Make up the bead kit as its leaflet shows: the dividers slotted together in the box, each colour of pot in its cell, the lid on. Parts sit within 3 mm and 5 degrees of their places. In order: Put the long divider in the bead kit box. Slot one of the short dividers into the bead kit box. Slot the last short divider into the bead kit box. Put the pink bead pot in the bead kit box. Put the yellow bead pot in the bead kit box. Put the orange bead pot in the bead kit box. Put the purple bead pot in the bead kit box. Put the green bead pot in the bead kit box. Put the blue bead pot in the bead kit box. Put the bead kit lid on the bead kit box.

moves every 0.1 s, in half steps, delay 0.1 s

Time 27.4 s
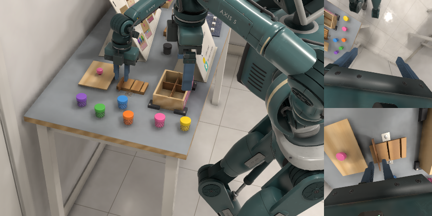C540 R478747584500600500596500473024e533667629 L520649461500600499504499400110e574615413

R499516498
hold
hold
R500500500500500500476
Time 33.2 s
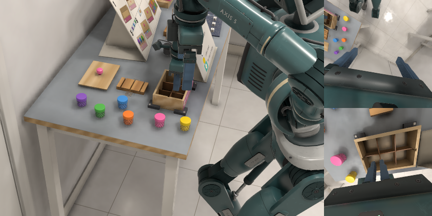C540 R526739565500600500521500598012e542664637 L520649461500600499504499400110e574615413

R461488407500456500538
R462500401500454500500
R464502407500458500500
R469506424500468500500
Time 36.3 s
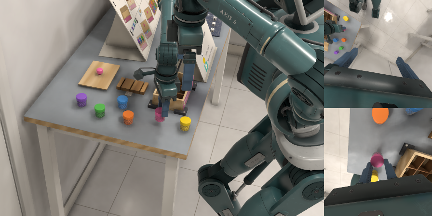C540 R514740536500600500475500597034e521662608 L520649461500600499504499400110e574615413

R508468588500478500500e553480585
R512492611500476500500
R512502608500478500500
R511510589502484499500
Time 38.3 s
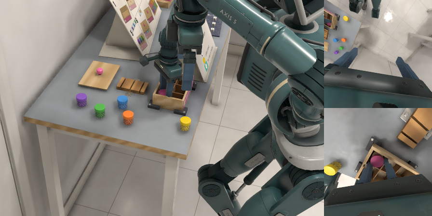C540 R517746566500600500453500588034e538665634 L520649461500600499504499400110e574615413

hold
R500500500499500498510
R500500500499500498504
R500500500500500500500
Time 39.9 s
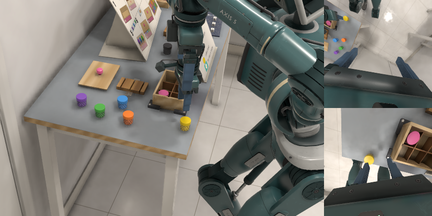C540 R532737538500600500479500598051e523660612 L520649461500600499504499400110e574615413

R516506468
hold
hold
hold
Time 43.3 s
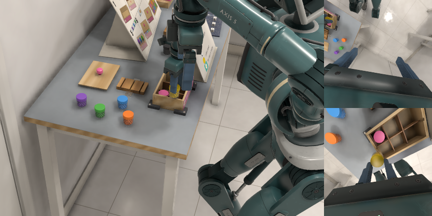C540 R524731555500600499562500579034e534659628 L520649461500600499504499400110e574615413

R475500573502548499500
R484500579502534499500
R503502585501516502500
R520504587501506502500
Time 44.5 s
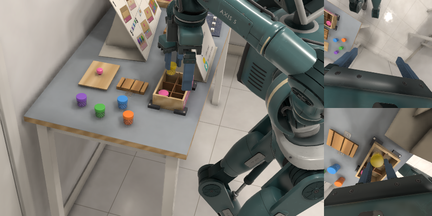C540 R523733587500600500587500550034e564666649 L520649461500600499504499400110e574615413

R500546497e485500493
R499540498e489506496
R500536500
R500532500
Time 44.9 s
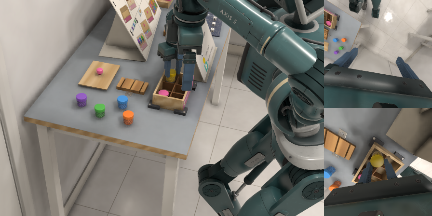C540 R523741586500600500586500551034e561667648 L520649461500600499504499400110e574615413

R500524500
R500514500
R500506500
hold
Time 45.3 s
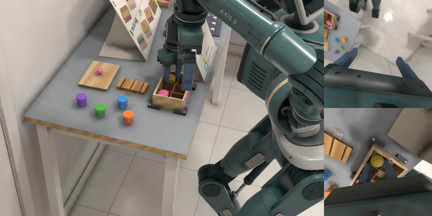C540 R523747587500600500586500551034e560669648 L520649461500600499504499400110e574615413

hold
R500502500500500500510
R500502500500500500504
hold
hold
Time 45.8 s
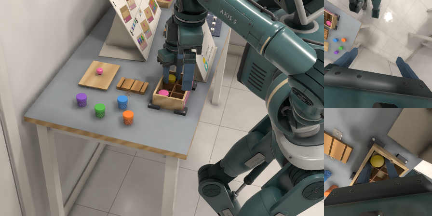C540 R523747587500600500586500551038e560669648 L520649461500600499504499400110e574615413

R500490500
R500470500
R492450489500492500500
R479436471500478500500
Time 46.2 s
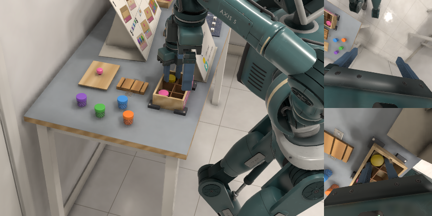C540 R523744587500600500586500551038e560668648 L520649461500600499504499400110e574615413

R467446455500460500500
R462472448500444500500
R454492437502436499512e420476449
R440500422500436500500e410480435
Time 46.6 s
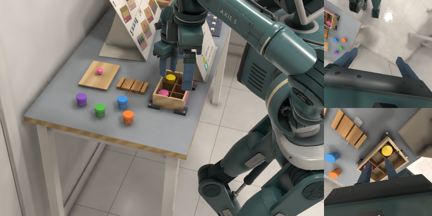C540 R517734579500600500570500571038e552664644 L520649461500600499504499400110e574615413

R431500409500438500500e406484420
R430500405500440500500e412490411
R432500408500440500500
R434498414498438501500
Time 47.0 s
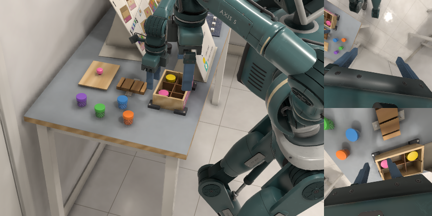C540 R504734561501600501531499595050e533660627 L520649461500600499504499400110e574615413

R440502422498440501500
R447506432500446503500
R456514443501458502500
R463520453500472500500
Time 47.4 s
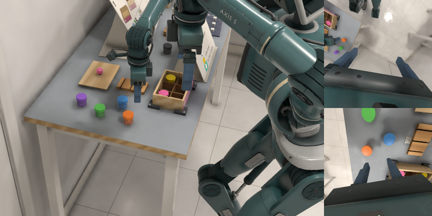C540 R492735544500600500489500599050e522662611 L520649461500600499504499400110e574615413

R473520467498484501500
hold
hold
R501500502
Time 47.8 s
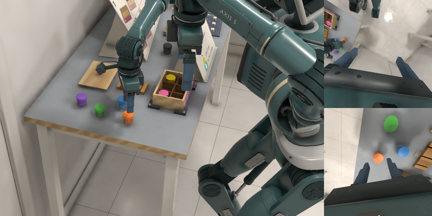C540 R486738537500600500475500597050e518664603 L520649461500600499504499400110e574615413

R500500500
R500510500500500500497
R501526502500500500496
R501538502500500500497
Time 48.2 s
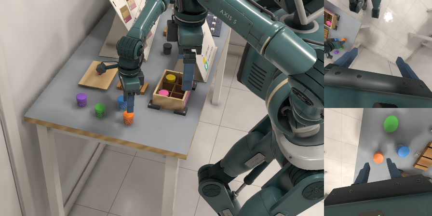C540 R486739537500600500475500597047e518665603 L520649461500600499504499400110e574615413

R501538502
R500530500
R500524500
R500516500
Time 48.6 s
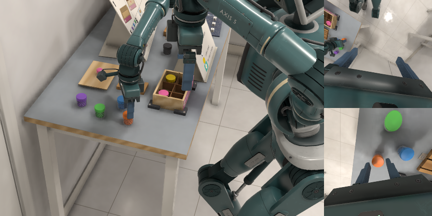C540 R486746537500600500475500597044e518668602 L520649461500600499504499400110e574615413

hold
R500502500
R500500500500500500497
hold
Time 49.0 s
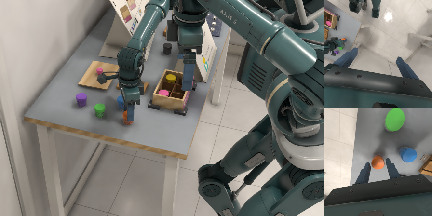C540 R487748537500600500475500597044e517670602 L520649461500600499504499400110e574615413

R500500500500500500496
R500500500500500500497
hold
R500500500500500500497
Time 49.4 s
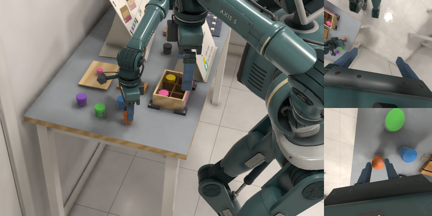C540 R486748537500600500475500597038e517670602 L520649461500600499504499400110e574615413

hold
R500500500500500500497
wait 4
R500480500
R501458502500502500500
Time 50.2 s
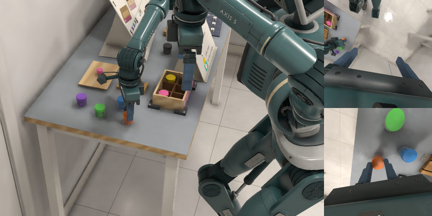C540 R486748537500600500475500597034e517670602 L520649461500600499504499400110e574615413

R502428503500512500500
R513416508500524500500e511452519
R540434528500534500500e521454539
R572470551500538500500
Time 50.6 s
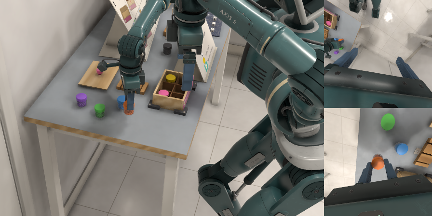C540 R487735538500600500484500599034e519663605 L520649461500600499504499400110e574615413

R592492564500540500500
R596500566499538498500
R592502571500536497500
R584502577500534497500
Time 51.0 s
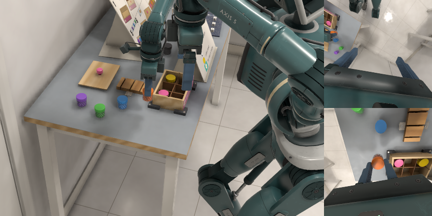C540 R504731550499600500511500599034e527659620 L520649461500600499504499400110e574615413

R562502588502522499500
R540504598e585508579
R521510586
R511514566
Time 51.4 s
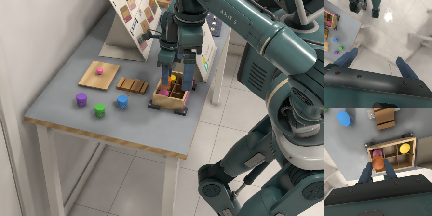C540 R517731568499600500527500596034e543660637 L520649461500600500504499400110e574615413

R504512536
R499506513500500500500
hold
R500500500
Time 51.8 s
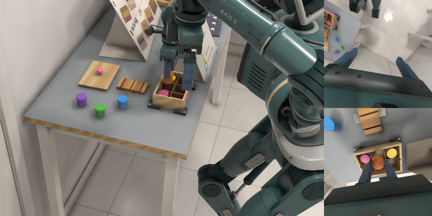C540 R519733577500600500527500596034e551662643 L520649461500600499504499400110e574615413

R500502500
R500518500
R498536501
R500544503
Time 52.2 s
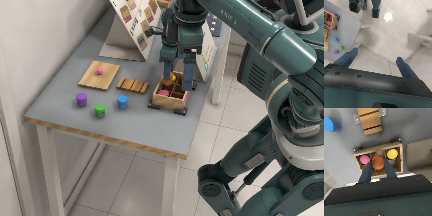C540 R519736577500600500527500596034e551663643 L520649461500600499504499400110e574615413

R501542502500502500500
R500538500
R500532500500500500500
R500522500
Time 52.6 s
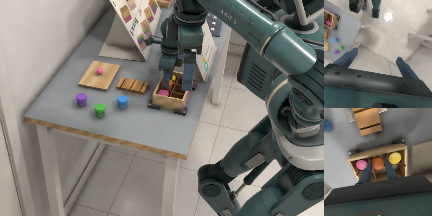C540 R519744577500600500528500596034e549666642 L520649461500600499504499400110e574615413

R500514500
R500508500
hold
hold
R500502500500500500504
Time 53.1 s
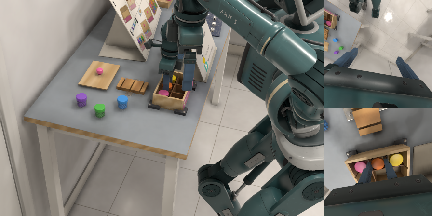C540 R519747577500600500528500596034e548668642 L520649461500600499504499400110e574615413

hold
R500500500
R500480500e502488499
R496460501e507480502
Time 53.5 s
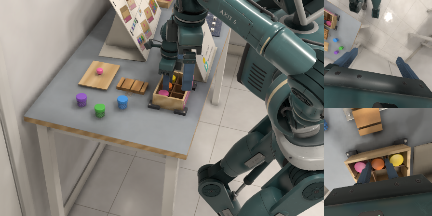C540 R519747577500600500527500596038e548668642 L520649461500600499504499400110e574615413

R472450499500506500500e496476495
R445454496499512498500
R419470495499520498500
R402488495500524500512
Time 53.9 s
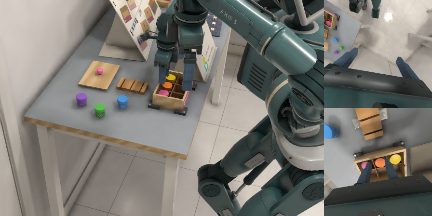C540 R513738576500600500532500595038e547663641 L520649461500600499504499400110e574615414

R395498493500524500500
R392500492500524500500
R391500493501522502500e446496448
R391500493501520502500e449496444
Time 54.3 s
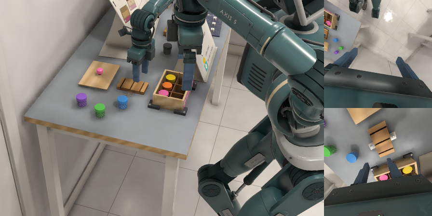C540 R492736575501600500548500588050e537663632 L520649461500600499504499400110e574615414

R391500493501522502500
R391502493500524500500
R392500488498520501500
R393500477500516503500
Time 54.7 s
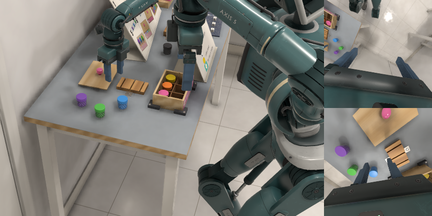C540 R469736573501600500561499579050e526664619 L520649461500600499504499400110e574615413

R405502458
R419504443501504502500
R437508445
R458510456
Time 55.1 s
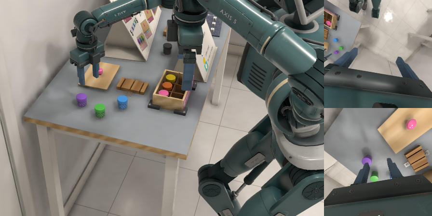C540 R449737565501600500567500574050e516669597 L520649461500600499504499400110e574615413

R478508477
hold
hold
hold
